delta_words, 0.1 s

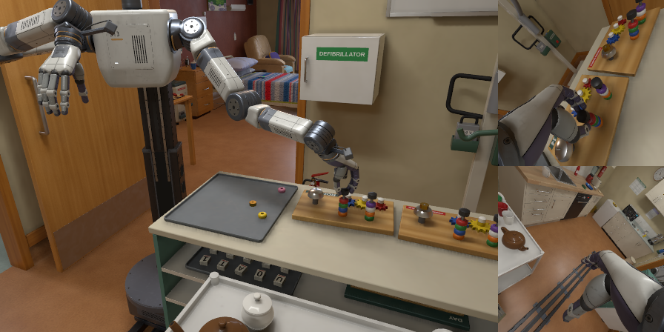R -429 192 867, 0 100 0, -4 0 -100, 96, tips 15 -12 123, 21 106 124, 4 106 125, -13 107 122, -28 104 102. L 295 525 1035, 0 100 -1, -87 -1 -49, 29, tips 15 -25 124, 24 -69 125, 6 -69 126, -10 -40 64, -21 -39 57. Base. Camera 640, -1 39 92, 100 2 0

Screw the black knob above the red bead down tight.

R right 0 L up 1 away 1 tipaway 1 ccw 4 close 1t500500500i500500500m500500500r500500502l500500501
